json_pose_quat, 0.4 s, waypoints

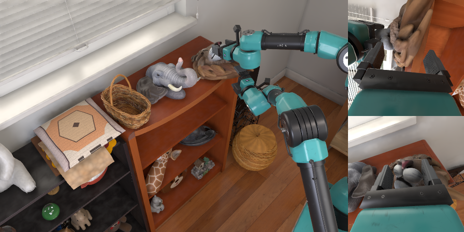R 769 -341 471, 91 -34 -25, -36 -93 -2, 67. L 650 -304 372, 82 -58 0, 0 0 -100, 94. Camera 238 685 1257, 42 -52 -74, -80 -60 -4
{"right": {"position": [0.769, -0.341, 0.471], "rotation": [0.103, 0.777, -0.150, 0.602], "gripper": 0.067}, "left": {"position": [0.650, -0.304, 0.372], "rotation": [0.324, -0.327, 0.628, -0.628], "gripper": 0.094}}

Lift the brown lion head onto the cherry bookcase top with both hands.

{"right": {"position": [0.826, -0.353, 0.474], "rotation": [0.109, 0.774, -0.149, 0.605], "gripper": 0.057}, "left": {"position": [0.597, -0.266, 0.372]}}
